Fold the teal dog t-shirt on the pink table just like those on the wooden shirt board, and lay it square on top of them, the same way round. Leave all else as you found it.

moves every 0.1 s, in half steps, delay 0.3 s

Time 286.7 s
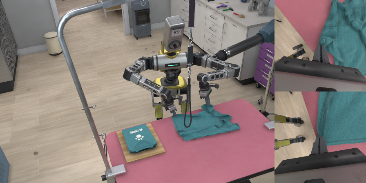C535 R544821628530595506521499402003e468748661 L605810640523596486451499413003e656767681

R496500506 L503522531501484502500
L502524528501486502500
L500516515503490501500
L500506504
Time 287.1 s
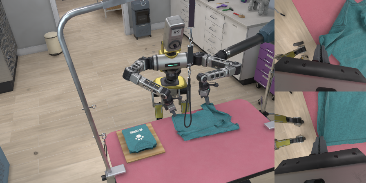C535 R544822629530595506521499402003e468748661 L606814648523597490461500408003e659764684

hold
hold
hold
hold
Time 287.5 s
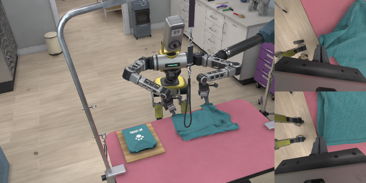C535 R543822630530595506521499402003e467748661 L607817651523597492467500406003e660766685

hold
L505506487500488500500
L510512474500478500500
L511514471500472500500
L510512474498472501500
L507508481497472499500
L503506488500474500511
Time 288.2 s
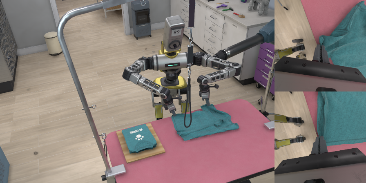C535 R543822630530595506521499402003e467748661 L608819648523597495477501403003e659767684

L502502495500482500500
hold
L500500500
L500500500500502500515
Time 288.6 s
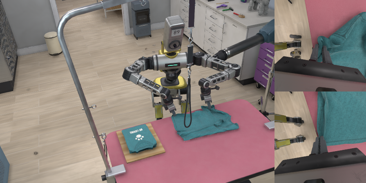C535 R543822630530595506521499402003e467748661 L609821644524597499496500400014e658768682

hold
L500498500500502500500
L501480497499512498500
L502462495498522496504
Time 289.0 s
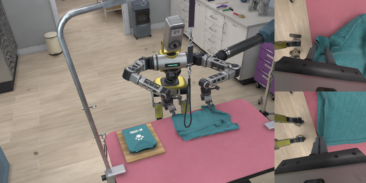C535 R543822630530595506522499402003e467748661 L609820644524597499497500400029e657768682

L503450492498528495500e501464502
L506450489498530495500e502452505
L508462483496532495500e503464507
L508478479496536495500
